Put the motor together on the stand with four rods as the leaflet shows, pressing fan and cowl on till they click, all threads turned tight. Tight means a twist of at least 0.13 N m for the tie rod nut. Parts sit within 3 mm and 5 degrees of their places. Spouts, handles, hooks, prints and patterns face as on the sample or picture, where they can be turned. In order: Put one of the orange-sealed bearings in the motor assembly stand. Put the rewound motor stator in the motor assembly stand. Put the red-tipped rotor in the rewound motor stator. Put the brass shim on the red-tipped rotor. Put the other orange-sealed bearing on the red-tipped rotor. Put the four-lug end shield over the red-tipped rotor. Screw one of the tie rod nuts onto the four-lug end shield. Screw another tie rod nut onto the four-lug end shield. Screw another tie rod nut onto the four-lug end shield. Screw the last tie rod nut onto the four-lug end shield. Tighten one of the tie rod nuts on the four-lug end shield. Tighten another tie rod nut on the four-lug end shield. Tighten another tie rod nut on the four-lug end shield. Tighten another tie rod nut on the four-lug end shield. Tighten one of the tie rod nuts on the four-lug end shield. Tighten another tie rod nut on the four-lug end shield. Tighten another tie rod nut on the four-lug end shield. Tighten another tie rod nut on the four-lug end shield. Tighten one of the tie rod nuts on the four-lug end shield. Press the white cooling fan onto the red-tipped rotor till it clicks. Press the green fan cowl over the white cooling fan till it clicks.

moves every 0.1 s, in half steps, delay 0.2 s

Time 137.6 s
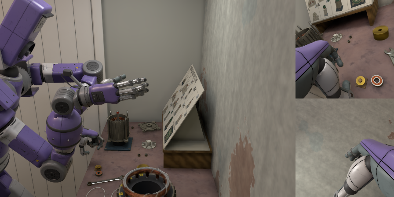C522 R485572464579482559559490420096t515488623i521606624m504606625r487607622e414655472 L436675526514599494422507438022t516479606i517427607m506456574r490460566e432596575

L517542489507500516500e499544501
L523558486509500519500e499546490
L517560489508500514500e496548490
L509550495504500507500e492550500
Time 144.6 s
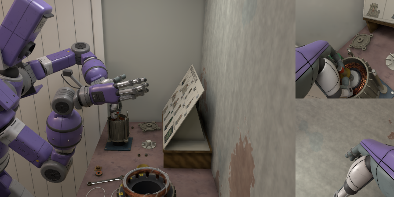C522 R485572464579483559559490420096t515488623i521606624m504606625r487607622e414655471 L458656579509600498471501404011t517472607i518436608m506455564r490458558e411582615

L500504500497500494500
L500502500
hold
hold
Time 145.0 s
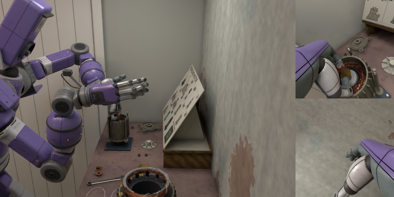C522 R485572464579482559559490420096t515488623i521606624m504606625r487607622e414655471 L458658579518598495470501404011t517472607i518436608m506455564r490458558e409583617

Li501504498
L500498500t500499500i500501500
Lt500501500i500499500
L500498500t500502500
L500494500503500509500t500503500i500498500
L501484499505500517500t499505500i499494500m500501503r500501503
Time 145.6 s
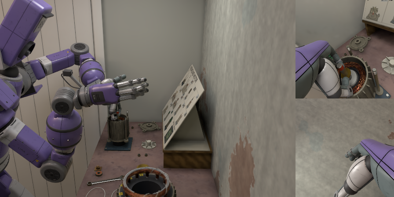C522 R485572464579482559559490420096t515488623i521606624m504606625r487607622e414655471 L458657579517598495470501404011t517472607i518436608m506455564r490458558e409583617

L503464500508500523500t500503500m500500506r500501505
L503446500508500526500m500501507r500501506
L501434499505500517500m500500506r500501505
L500434500m500500504e492462494
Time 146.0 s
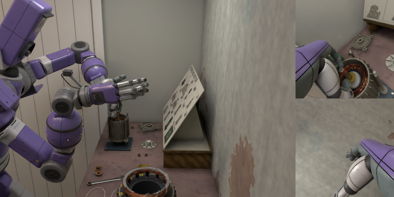C522 R485572464579482559559490419096t515488623i521606624m504606625r487607622e414655471 L458652580505600499471501404018t517477607i517430608m506456568r490459561e410580615

L500448503r500500502
L500468500r500500501
L500486500m500500501
hold
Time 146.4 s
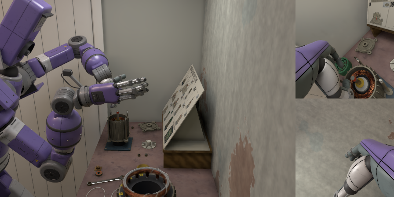C522 R485572464579482559559490420096t515488623i521606624m504606625r487607622e414655471 L458640579500600501470500404019t517477607i517430608m506456573r490460565e409573614

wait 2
Lt500501501i500498502m500500501
Lt501506508i500491510m499500511
Lt501517516i501479517m499491532
Lt501528515i505471513m499462546
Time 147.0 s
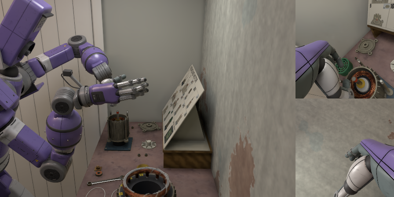C522 R485572464579482559559490420096t515488623i521606624m504606625r487607622e414655471 L458639579500600501470501404020t517477608i517428609m506456575r490460566e409572614

Lt499527508i506479506m501440537
Lt498519501i503488500m501455519
Lt497508499i503495499m501473502
Lt498503499m501489499
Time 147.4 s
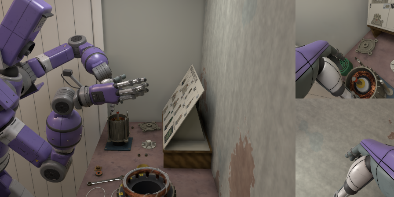C522 R485572464579482559559490420096t515488623i521606624m504606625r487607622e414655471 L458639579500600501470501404088t517507624i521397625m505411625r490460566e409572614

hold
Lt500498501i501502501m500502500
L500490500t500493501i500508501m500510500
L500480500t500488501i500511501m500512500
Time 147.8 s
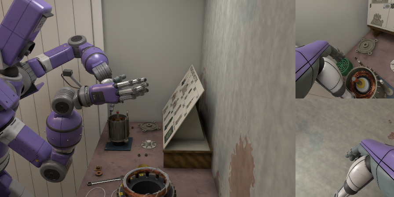C522 R485572464579482559559490420096t515488623i521606624m504606625r487607622e414655471 L458639579500600501470501404096t515512623i524394624m507394625r490460566e409572614

L495470486499506499500t500487501i500512500m500512500
L488468467499514496500i500511499m500512500
L480494441497524491500i500511500m500512500
L473530416496534490500t500497498i500512500m500512500
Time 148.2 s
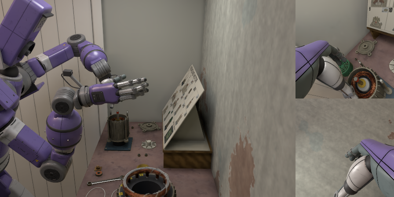C522 R485572464579482559559490420096t515488623i521606624m504606625r487607622e414655471 L457634577501600500468500405075t515499627i524408625m506408625r490460566e408571614

L467554404495540489500t500492499i500507500m500505500e533512468
L467558404495542486500t500490500i500505500m500505500e538514461
L464560404495542486500t500489500i500504500m500504500e545522449
L466560403498540486500t500498500e554528438
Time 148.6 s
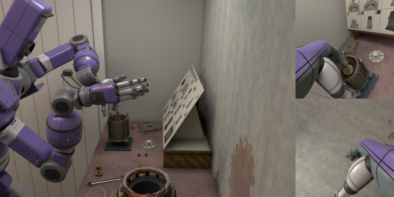C522 R485572464579483559559490419096t515488623i521606624m504606625r487607622e414655471 L452641559509600497445502417056t515492624i524420625m506420625r490460566e412571610

L467558404499540484500i500501500m500501500e553536425
L466560406499540484500t500497500i500501500e552544415
L466560406499540484500i500502500m500502500e548550411
L467566407499538484500t500499500i500501500m500501500e542566411
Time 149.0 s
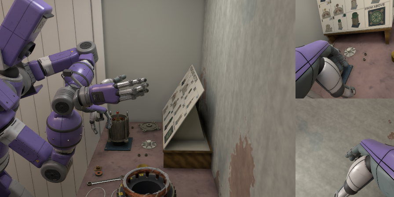C522 R485572464579483559558490419096t515488623i521606624m504606625r487607622e414655471 L445653538518598492422509437048t515487624i524423625m506424625r490460566e423577596

L474564426500532486500t500499500e527588433
L480560441500524489500t500499500m500499500e514596459
L491548470500512494500e502576484
L497534491e497548500
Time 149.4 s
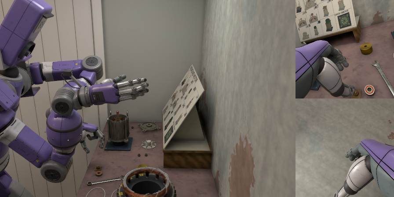C522 R485572464579483559558490419096t515488623i521606624m504606625r487607622e414655471 L439667520526596486410518460044t515484624i524425625m506425625r490460566e432592578

L499520501e497526506
hold
hold
hold
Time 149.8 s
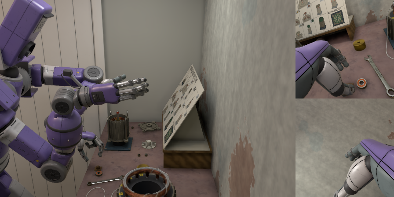C522 R485572464579483559559490420096t515488623i521606624m504606625r487607622e414655471 L438674518527595486409520463043t515483624i524424625m506424625r490460566e432604576

L504506496501500504500
L509512492504500510500e497512506
L519524485511500520500e496522504
L526536484515500527500e497518494
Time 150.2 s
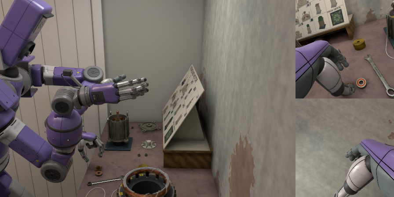C522 R485572464579482559559490420096t515488623i521606624m504606625r487607622e414655471 L438674517525596486409518463043t515483624i524424625m506424625r490460566e432604576

L527544479516502529500
L525546479515502527500
L516542488508500517500
L504536496504500507500
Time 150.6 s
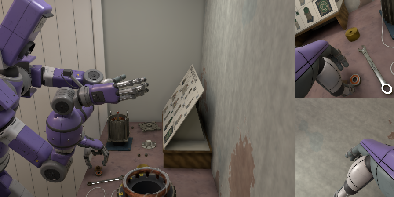C522 R485572464579483559558490419096t515488623i521606624m504606625r487607622e414655471 L443683514506600497407504464043t515483624i524424625m506424625r490460566e432608575

L500528500
L500520500
L500512500
hold
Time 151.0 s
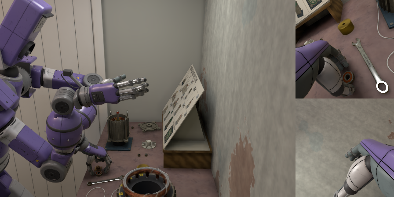C522 R485572464579483559559490420096t515488623i521606624m504606625r487607622e414655471 L444690513500600500407500464043t515483624i524424625m506424625r490460566e431612572

hold
Lt500497500i500502500m500502500
Lt500495500i500505500m500505500
hold
Lt500494500i500505500m500505500
Li500505500m500505500
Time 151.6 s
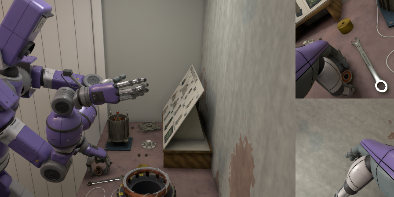C522 R485572464579482559559490420096t515488623i521606624m504606625r487607622e414655471 L444691513500600500407500465041t515482625i524426625m506426625r490460566e431612572

Lt500494500i500505500m500505500
Lt500494500i500505500m500505500
Lt500494500i500505500m500505500
Lt500493499i500505500m500505500
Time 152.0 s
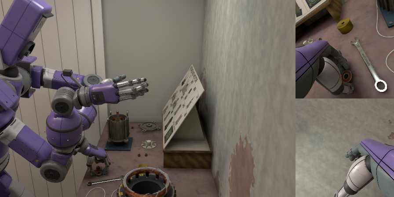C522 R485572464579482559559490420096t515488623i521606624m504606625r487607622e414655471 L444690513500600500406500465031t515479625i524433625m506433625r490460566e431612572

Lt500497499i500505500m500500499
Lt500495499i500501500m500501500
Lt501490498i500502499m500503499r500500499
Lt501486497i499503498m500505498r500500497
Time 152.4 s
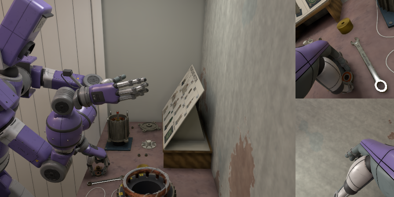C522 R485572464579482559559490420096t515488623i521606624m504606625r487607622e414655471 L444690513500600500406500465025t515477625i524437626m506436625r490460566e431612572

Lt501484497i499504499m500506498
Li499505499r500500497
Lt501486497r500500497
hold
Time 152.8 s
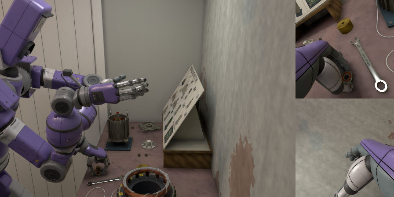C522 R485572464579482559559490420096t515488623i521606624m504606625r487607622e414655471 L444691513500600500406500465024t515476624i524437625m506437625r490460563e431613572

Li499505498r500500497
hold
Lr500499497
L501496501
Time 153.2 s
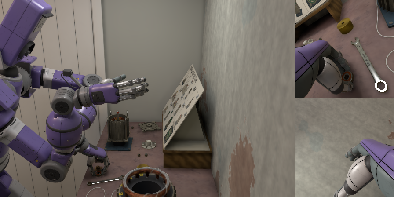C522 R485572464579482559559490420096t515488623i521606624m504606625r487607622e414655471 L444690513500600500406500465023t515475625i524437625m507436625r490460560e431612572

L501486501e504486502
L501468501r500499499e506474503
L500452503e504468507
L503432509500496500500e504458518
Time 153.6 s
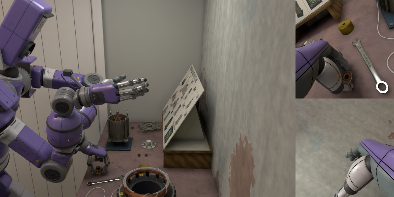C522 R485572464579483559559490420096t515488623i521606624m504606625r487607622e414655471 L444688513500600500407500464023t515475625i524437625m507436626r490459557e432611572

L505416520500492500500t501487497r500499499e502448528
L510416546500482500500e496448545
L517422570500474500500e487452562
L520428585500468500500e480458572
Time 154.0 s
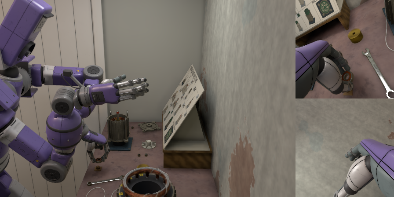C522 R485572464579482559559490420096t515488623i521606624m504606625r487607622e414655471 L445673516500600500408500460023t515475625i524437625m507436626r490457556e432602575

L520436591501466501500e476446570
L523438594501464501500e471438566
L523440591500464500500e466446563
L522440593500464500500e459442561
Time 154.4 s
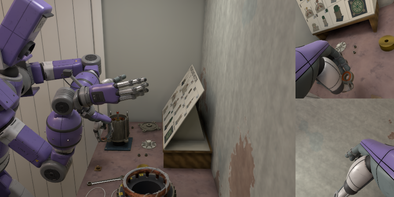C522 R485572464579482559559490420096t515488623i521606624m504606625r487607622e414655471 L449658535500600500420500439023t515475625i524437625m507436626r490457556e428592590

L523436597501464501500e455440554
L523438594501464501500e456454553
L522442593501464501500e454452541
L523446594501464499500e454458538
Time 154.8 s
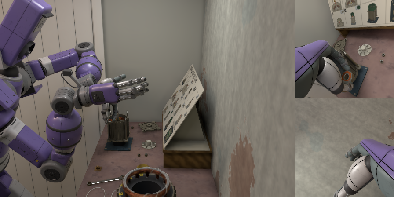C522 R485572464579482559559490420096t515488623i521606624m504606625r487607622e414655471 L454644555500600499439499420023t515475625i524437625m507436626r490457556e419579603

L523452591501464499500e459476536
L518484574501470501500
L511518550501478501500
L506530524501488499500
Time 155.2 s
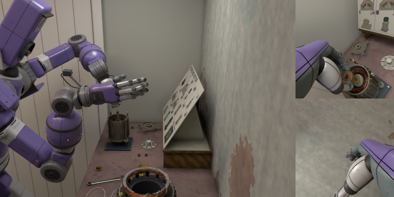C522 R485572464579482559559490420096t515488623i521606624m504606625r487607622e414655471 L458634575500600499463499407023t515475625i524437625m507436626r490457556e410571613

L503526506501494499500
L499516499
Lm499507497
hold
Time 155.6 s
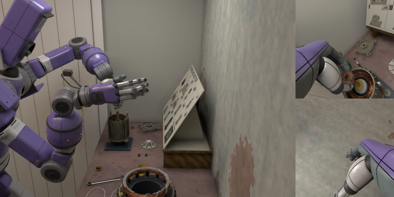C522 R485572464579483559559490420096t515488623i521606624m504606625r487607622e414655471 L459639579500600500471500404023t515475625i524437625m507436626r490457556e409575615

hold
L500508500
L501516501500500503500
L501520501
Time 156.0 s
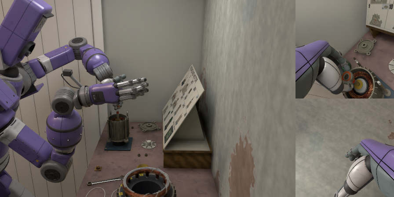C522 R485572464579482559559490420096t515488623i521606624m504606625r487607622e414655471 L459640579500600500471500404023t515475625i524437625m506437625r490457556e409575614

L500518500
L500514500
L500510500
L500506500
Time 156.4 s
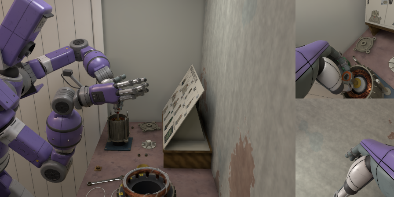C522 R485572464579483559559490420096t515488623i521606624m504606625r487607622e414655471 L459644579499600500470500404023t515475625i524437625m506437625r490457556e410577614

hold
hold
L500508500
L500516500
L500524500
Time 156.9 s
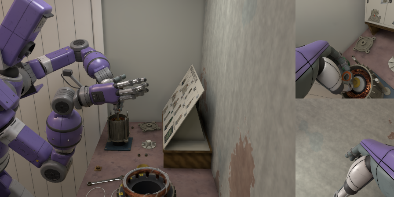C522 R485572464579482559559490420096t515488623i521606624m504606625r487607622e414655471 L459645579499600500470500404023t515475625i523437625m506437625r490457556e411578614

L500526500
L500526500e506504494
L500522500e504502496
hold
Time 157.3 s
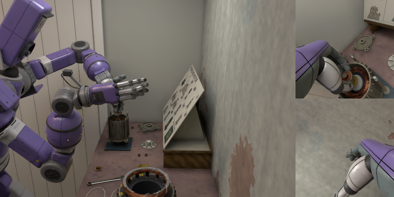C522 R485572464579483559559490420096t515488623i521606624m504606625r487607622e414655471 L459649579499600500471500404023t515475625i523437625m506437625r490457556e411580614

hold
L500500500
hold
Lt500490498i500504499m500505498
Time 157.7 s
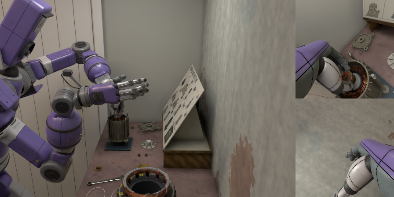C522 R485572464579482559559490420096t515488623i521606624m504606625r487607622e414655471 L459651579499600500471500404023t515475625i523437625m506437625r490457556e412580613

Lt500497500i500501500m500502500
L500498500t500501500i500499500m500499500
Lt500501500i500499500m500499500
L500498500t500502500i500498500m500498500
L500492500
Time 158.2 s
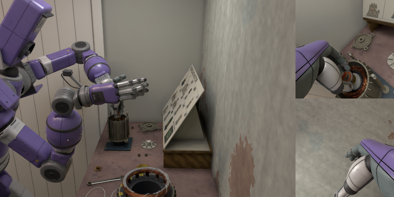C522 R485572464579482559559490420096t515488623i521606624m504606625r487607622e414655471 L459651579499600500471500404026t515477625i524436625m506435625r490457556e412580613

L500484500
L500482500t500499500i500498500m500498500r500501503
L500484500t500497500i500497500m500498500r500501505
L500490500r500501505
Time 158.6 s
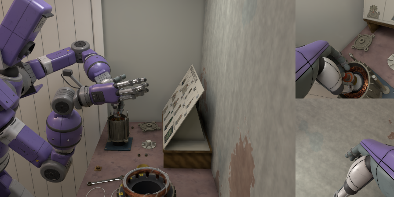C522 R485572464579482559559490420096t515488623i521606624m504606625r487607622e414655471 L459649579499600500470500404029t515478625i524434625m506434626r490457556e411579614

Lr500501506
Lr500501505
Lr500501504
Lt500495500i500503500m501503500
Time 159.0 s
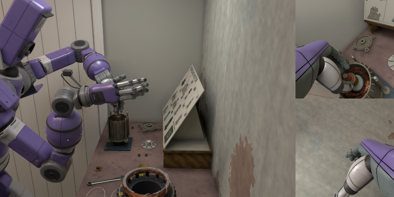C522 R485572464579482559559490420096t515488623i521606624m504606625r487607622e414655471 L459647579499600500471500404028t515475625i524432625m506432626r490459563e411578614

L500500500501500501500t500493500i500505500m501505500
L500500500501500504500t500493500i500505500m500506500
L499502499t500495500i500505500m500505500
L500502497500500503500t500497499i500501500m500502499
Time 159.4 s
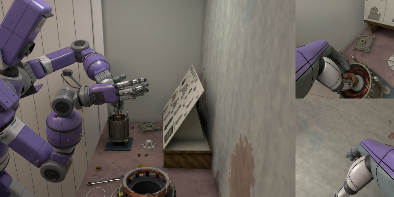C522 R485572464579482559559490420096t515488623i521606624m504606625r487607622e414655471 L459647579498600500471500404020t515470625i524435625m507436626r490460566e411578614

L499502496501500504500t500493497i499503499m500504498r500500499
Lt500498500i500501500m500501500r500500501
L499504499t500495499i500503500m500502500r500500499
L500508500t501492498i500504499m500503499r500500497
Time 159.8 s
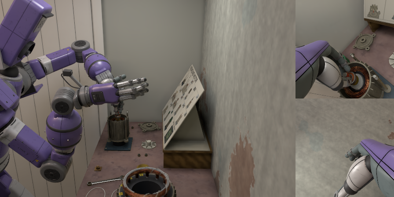C522 R485572464579482559559490419096t515488623i521606624m504606625r487607622e414655471 L459648579495600501471500404009t515464623i523439625m506440624r490460565e412578613

L500514500t500502500i500501500m500499500r500500501
L501516501t500505501r500500502
L500518503t500506501m500498501r500500502
L499522501t500503501i500497501
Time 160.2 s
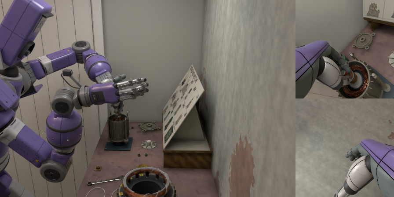C522 R485572464579482559559490420096t515488623i521606624m504606625r487607622e414655471 L459649579496600501471500404007t515463624i524442624m506441624r490460565e413579612

L497530500t500503501m500499501
L497536500i501495502
L499540501t500503501m500498502
L499540501i501494502
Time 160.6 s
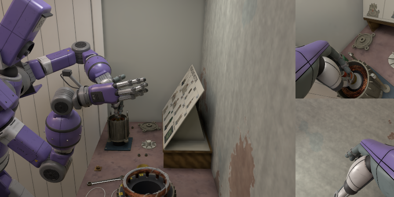C522 R485572464579482559559490419096t515488623i521606624m504606625r487607622e414655471 L459650579497600501471500404008t515465624i523443624m506441624r490460566e413580612

L499536501
L497532500t501504501i502493502m500497502
L497534500i502492503
Lt501504502m501496503
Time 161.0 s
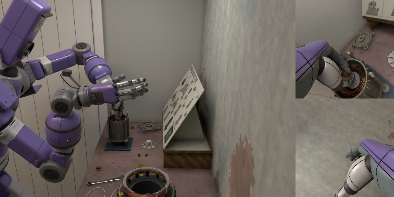C522 R485572464579482559559490420096t515488623i521606624m504606625r487607622e414655471 L459653579497600502471501404008t514466624i523443624m506442624r490460566e413581612

Li502491504
Li502490504
L497532500t501507501i502486503m500493503
L497526500t501513501i502479502m500486502
L496514501t501515501i502477502m500485502
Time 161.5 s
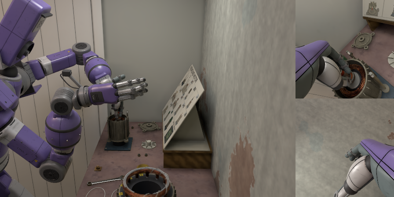C522 R484572464579482559559490420096t515488623i521606624m504606625r487607622e414655471 L459652579497600502471501404007t515465625i523444625m506442625r490460566e414581612

L497488503t501511500i502478502m500485502e496488501
L500460506t500500499i501488501e490472504
L501436501t499496499i499506499m500500499
L499434499t499495500i499511499m500506499
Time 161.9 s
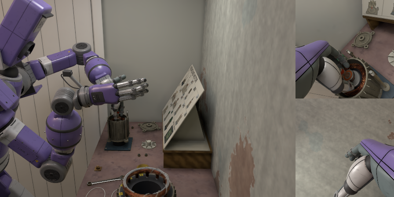C522 R485572464579483559559490420096t515488623i521606624m504606625r487607622e414655471 L459652579495600502471500404038t516479626i525423627m506429626r490460566e413581612

L499452499t499497500i499510499m500507499
L500472500
L501488501
hold
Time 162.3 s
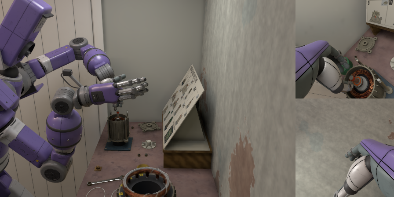C522 R485571464579482559559490419096t515488623i521606624m504606625r487607622e414655471 L459639579496600501471500404029t515474625i524431626m506430626r490460566e411575613

hold
hold
L508500509500506500500t500505500i500495500m500496500
L516500520500510500500t500510500i500491500m500491500
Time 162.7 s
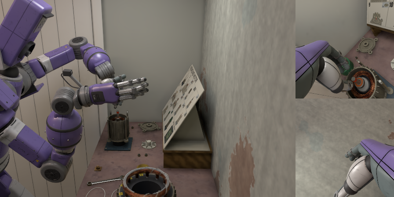C522 R485572464579482559559490420096t515488623i521606624m504606625r487607622e414655471 L459638579495600501471500404026t515474625i524432626m506432626r490460566e410574613

L527500535500516500500
L537498548499522499500
L548498562499530499500e468504530
L557496575499536499500e467508532
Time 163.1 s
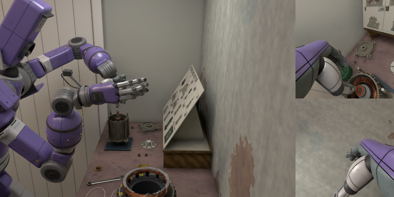C522 R485572464579482559559490420096t515488623i521606624m504606625r487607622e414655471 L463637584495600501462499408043t515482625i524424626m506424626r490460566e408575615

L566494584497538497500e467514532
L569496584499540496500e468512527
L567500585499542496500
L570496585499542496500
